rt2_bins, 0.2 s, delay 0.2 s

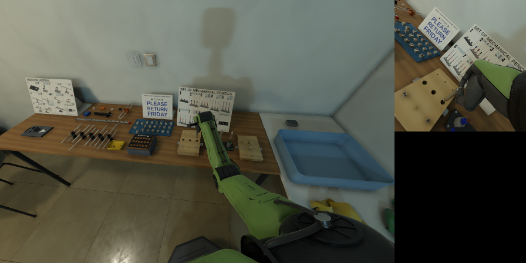R 703 -197 148, 9 -1 -100, 99 -10 9, 0, tips 17 37 106, 19 54 108, 7 44 66, -10 41 58. Base. Head -17 45. Camera 128 -24 737, 67 -20 -71, -29 -96 0

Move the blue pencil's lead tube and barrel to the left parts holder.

0 128 128 128 128 128 128 255 128 128 128 128 128 128 128 128 128 128 128 128 128 128 128 128 128
